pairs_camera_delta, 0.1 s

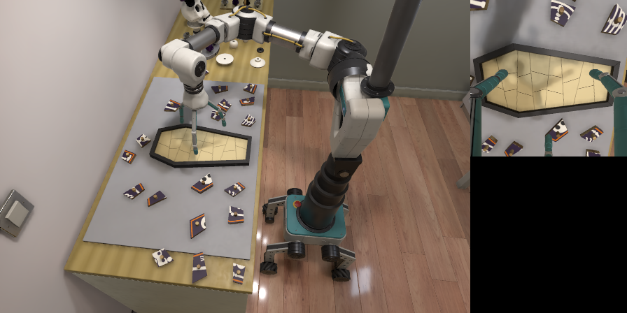R -127 -91 1076, 1 60 80, 81 47 -36, 172, tips 0 -92 200, 80 46 200, -80 46 200. Base. Camera 920, -1 -60 -80

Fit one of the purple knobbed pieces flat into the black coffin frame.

position x=+1 y=+13 z=-8 rotation rx=-0.1 ry=-2.6 rz=-3.6 grip=-20 thumb thumb_x=+0 thumb_y=+11 thumb_z=+0 index index_x=-10 index_y=-6 index_z=+0 middle middle_x=+10 middle_y=-6 middle_z=+0
